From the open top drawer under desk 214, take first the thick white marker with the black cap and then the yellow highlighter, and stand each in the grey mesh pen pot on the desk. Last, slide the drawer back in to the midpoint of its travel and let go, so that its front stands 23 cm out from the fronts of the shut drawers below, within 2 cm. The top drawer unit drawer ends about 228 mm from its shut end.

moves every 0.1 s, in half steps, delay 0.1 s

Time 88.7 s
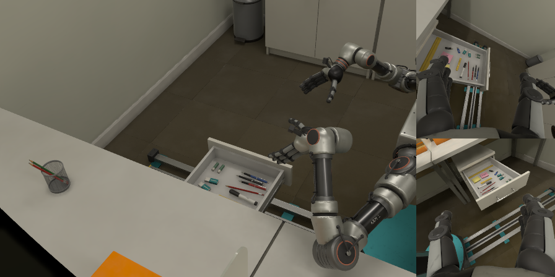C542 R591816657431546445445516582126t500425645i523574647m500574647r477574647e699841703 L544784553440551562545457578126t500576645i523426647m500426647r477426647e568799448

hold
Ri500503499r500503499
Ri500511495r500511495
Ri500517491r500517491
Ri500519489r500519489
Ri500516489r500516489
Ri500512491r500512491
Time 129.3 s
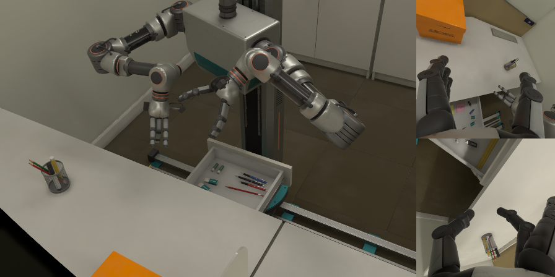C542 R434796582485593467516469406042t500470645i523603629m500529647r477602629e377756653 L475728525423551461438457565126t500576645i523426647m500426647r477426647e582743518

R590546538503512470500
R584550540503514470500
R581552545503514468500
R581556549503514468500
R575558551503514468500
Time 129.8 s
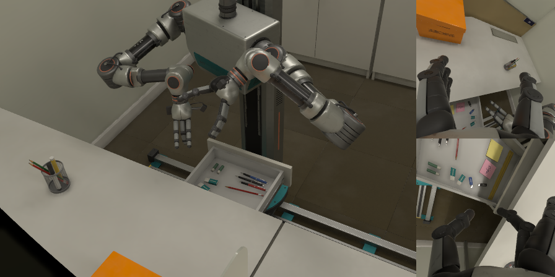C542 R457808591506595470496470405042t500470645i523603629m500529647r477602629e382771654 L475728525423551461438457565126t500576645i523426647m500426647r477426647e582743518

R571560554503512468500e521580548
R568564558501512468500e522582562
R564568560501514468500e525584578
R560568563503514468500
R554570563503514468500
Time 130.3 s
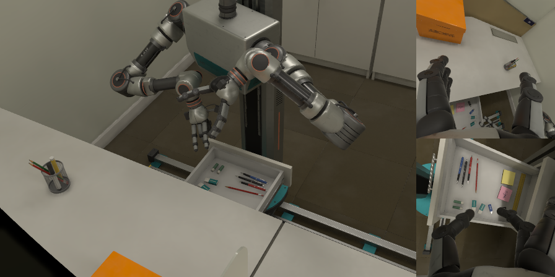C542 R479827608532589469473477406042t500470645i523603629m500529647r477602629e391799673 L475728525423551461438457566126t500576645i523426647m500426647r477426647e582743518

R550572566501514468500
R549574568501514470500
R547576568503512470500
R545574568503512470500
R540570563501512470500e528514610
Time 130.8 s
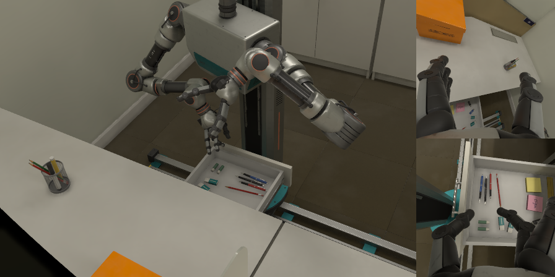C542 R492845624551579466458489410042t500470645i523603629m500529647r477602629e399811700 L475727525423551461438457566126t500576645i523426647m500426647r477426647e583743518

R536562557500512474500e525506592
R524546542500510482500e520502566
R515530527501506488500e516500543
R507516511
hold
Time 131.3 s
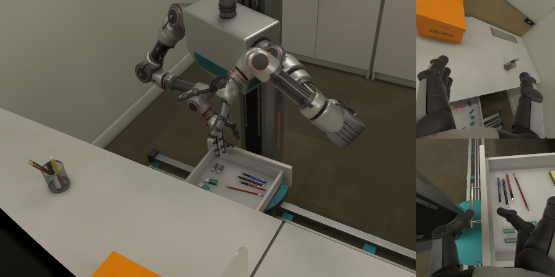C542 R501859638563567462449499414042t500470645i523603629m500529647r477602629e406814722 L475728525423551461438457566126t500576645i523426647m500426647r477426647e582743518

R500500500
hold
R502502498t500502500m500497500
R507510493500500498500i500499501
R515518489t500505499i500497503m500492498r500497503
R523528486t500500501i500500501m500499500r500501500
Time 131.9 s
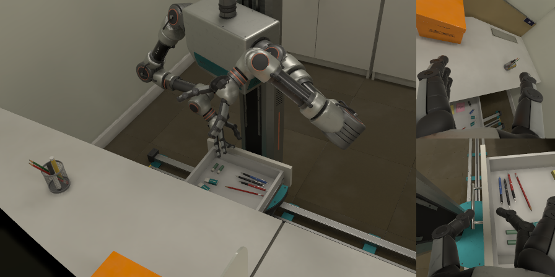C542 R502861637564567462449500414038t500471645i523602629m500527646r477602629e407815720 L475728525423551461438457565126t500576645i523426647m500426647r477426647e582743518

R527540483t500504499i500499501m500494499r500499501
R521544488t500501500i500501499m500501501r500501499
R511540493t500503499i500500499m500496499r500500499
R504534498t500501501i500502498m500500501r500502498
R500526498t500506501m500496501
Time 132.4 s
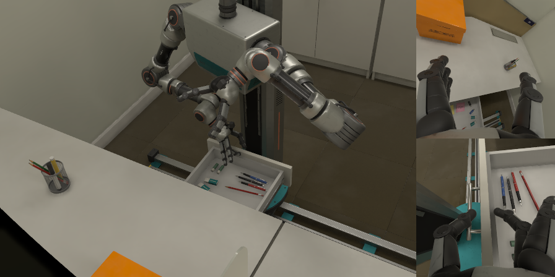C542 R507871634564567462449500414030t500474644i523600632m500522646r477600632e413819718 L475728525423551461438457565126t500576645i523426647m500426647r477426647e582743518

R493514491t500510501m500497501
R488504481t500505500m500495500
R481500470t500501500m500494500e483496467
R474500456t500505498m500497499e476494456
R467502445t500511497i500500499m500492497r500500499
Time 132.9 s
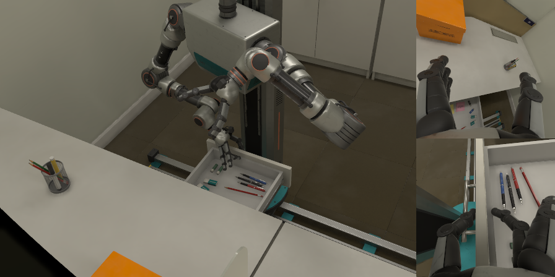C542 R505874630564567462449500414024t500475646i523600631m500517647r477600631e411819714 L475727526423551461438457566126t500576645i523426647m500426647r477426647e582743518

R462502435t500515495i500497503m500488494r500497503
R457500430t500515495i500494505m500488495r500494505
R457500428i500494504r500494504
R457500428i500494504m500487495r500494504
R457500428i500495503r500495503e472474432
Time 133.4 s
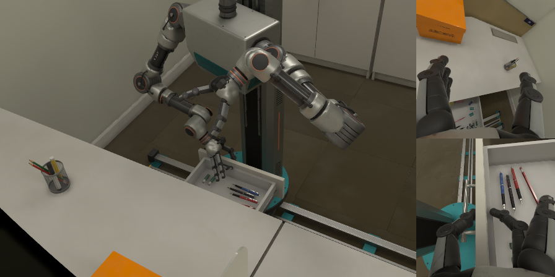C542 R494874612564567462449500414021t500477645i523593637m500515646r477593637e403814696 L475728525423551461438457565126t500576645i523426647m500426647r477426647e582743518

R457500428i500493504r500493504e471470430
R457500428
R457500430i500493504r500493504
R462500435i500494503r500494503
R467500445
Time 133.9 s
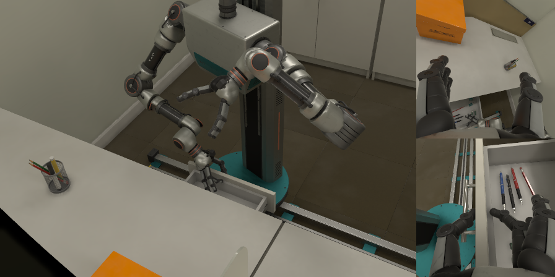C542 R483874594564566462449500414021t500477645i523584642m500515646r477584642e396806679 L475728525423551461438457565126t500576645i523426647m500426647r477426647e582743518

R474500456t500510497m500490496
R481500468t500503499i500501500m500496499r500501500
R486500477t500499500i500503499m500501500r500503499
R493500487t500498500
Rt500498500m500503500
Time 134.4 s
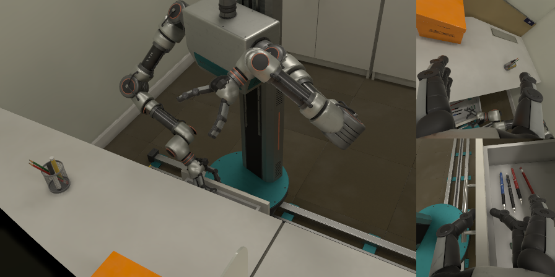C542 R478874585564567462449500414022t500476645i523583643m500515646r477583643e395803672 L475728525423551461438457565126t500576645i523426647m500426647r477426647e582743518

Rt500498500m500504500
Rt500496499i500503498m500508500r500503498
Rt500490499i500510493m500513500r500510493
Rt500489499i500512492m500513501r500512492
Rt500494500i500513491r500513491
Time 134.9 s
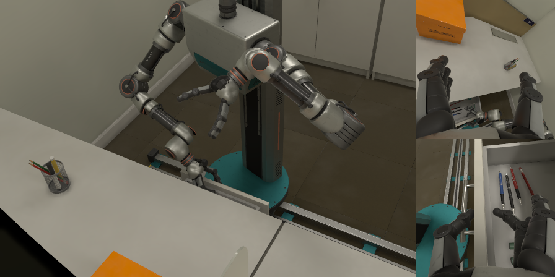C542 R477874584564567462449500414036t500470645i523587641m500524646r477587641e395802672 L475728525423551461438457565126t500576645i523426647m500426647r477426647e582743518

Rt500499500i500510493r500510493
Rt500499500i500506495m500504500r500506495
R500486500502502500500t500494500m500508500
R498468502t500488500i500503498m500513500r500502498
R497448506t500487500m500513500r500503497e478480506
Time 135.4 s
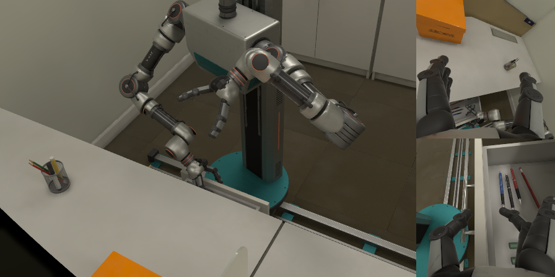C542 R477873584564567462448500414054t500463645i523600631m500535647r477600631e395802672 L475728525423551461438457565126t500576645i523426647m500426647r477426647e582743518

R493432511i500502498
R483422528
R474416543
R470422547
R472432545
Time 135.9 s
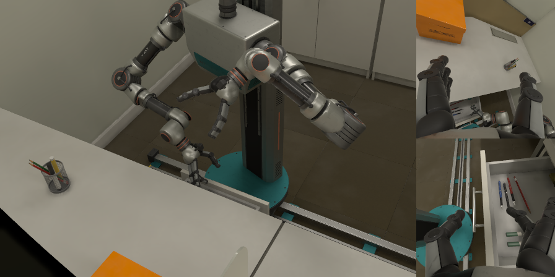C542 R473852592563567461448500415079t500451645i523603629m500547647r477600631e384794682 L475728525423551461438457566126t500576645i523426647m500426647r477426647e583743518

R479448534
R486466521
R493482511
hold
hold
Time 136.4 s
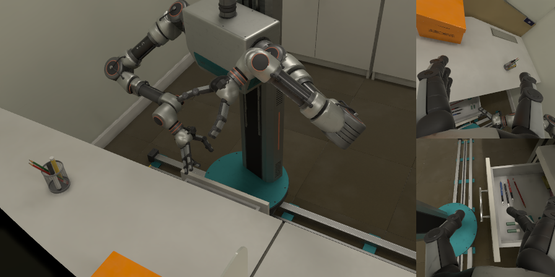C542 R468841598563567461448500415079t500451645i523603629m500547647r477600631e379789687 L475728525423551461438457565126t500576645i523426647m500426647r477426647e583743518

hold
hold
hold
hold
hold
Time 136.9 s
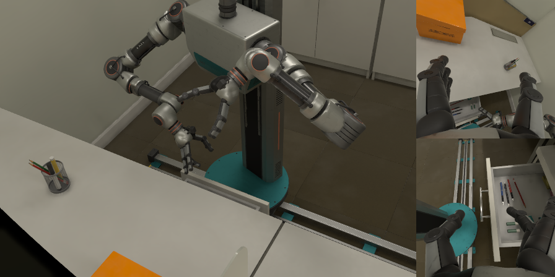C542 R468841598564567462448501415079t500451645i523603629m500547647r477600631e379789687 L475728525423551461438457565126t500576645i523426647m500426647r477426647e582743518

hold
hold
hold
hold
hold
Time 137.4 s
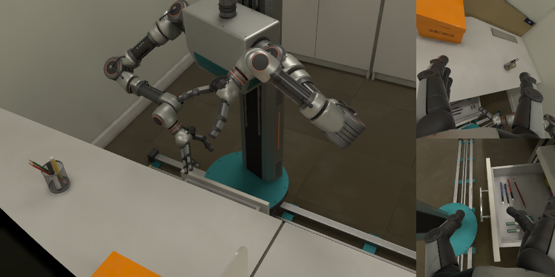C542 R468841598564567462448501415079t500451645i523603629m500547647r477600631e379789687 L475728525423551461438457565126t500576645i523426647m500426647r477426647e582743518

done
